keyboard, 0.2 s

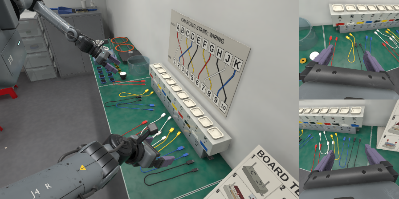R 35 517 385, 58 64 50, 65 0 -76, 94. L -196 528 999, 76 64 -1, -2 0 -100, 94. Base. Camera 713, 0 61 79, 100 -1 0

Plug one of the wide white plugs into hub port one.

L> d4 f34 s13 e5 x40
